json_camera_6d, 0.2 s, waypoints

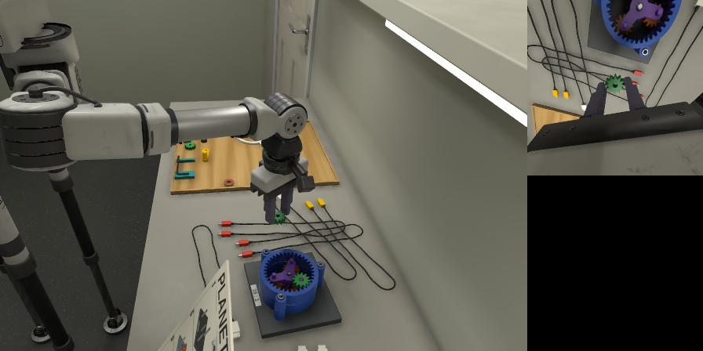R 29 77 785, -2 80 59, -74 38 -55, 32. Base. Camera 641, 2 -81 -59
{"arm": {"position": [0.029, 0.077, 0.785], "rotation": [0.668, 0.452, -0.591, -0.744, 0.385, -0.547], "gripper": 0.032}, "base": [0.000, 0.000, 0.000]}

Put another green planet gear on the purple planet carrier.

{"arm": {"position": [0.057, 0.142, 0.731], "rotation": [0.641, 0.461, -0.614, -0.767, 0.367, -0.526], "gripper": 0.026}, "base": [0.000, 0.000, 0.000]}
